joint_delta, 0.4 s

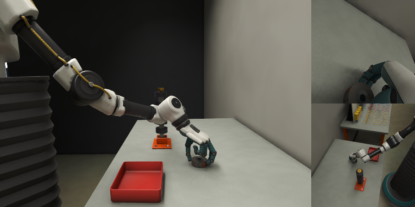R joints 27 18 43 -20 -55 73, 496 -509 23, 0 0 -100, 34 -94 0, 55, tips 15 13 124, 24 82 125, 6 83 125, -10 40 66, -22 40 59. Torso joints 462. Base. Camera -146 -886 344, 73 67 -14, 67 -74 -3

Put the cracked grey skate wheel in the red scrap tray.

R500500500500500500482t501515499i499491499m500491499r500500495l500500496 B500500500
